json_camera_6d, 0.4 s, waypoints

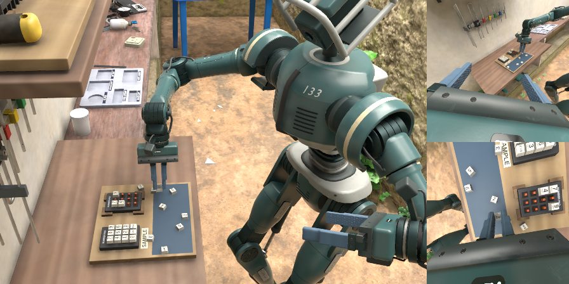R -154 122 1215, 2 96 29, -99 5 -12, 14. L 187 143 726, -84 -5 53, 54 -6 84, 110. Base. Camera 900, 3 -80 -60
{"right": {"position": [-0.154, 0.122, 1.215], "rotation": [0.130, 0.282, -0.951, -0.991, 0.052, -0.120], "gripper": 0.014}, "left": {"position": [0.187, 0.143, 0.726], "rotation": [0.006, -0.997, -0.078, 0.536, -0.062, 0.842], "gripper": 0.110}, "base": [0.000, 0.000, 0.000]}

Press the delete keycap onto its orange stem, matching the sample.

{"right": {"position": [-0.190, 0.129, 1.204], "rotation": [-0.573, 0.151, -0.806, -0.783, -0.389, 0.484], "gripper": 0.009}, "left": {"position": [0.187, 0.143, 0.726], "rotation": [0.006, -0.997, -0.078, 0.536, -0.062, 0.842], "gripper": 0.110}, "base": [0.000, 0.000, 0.000]}
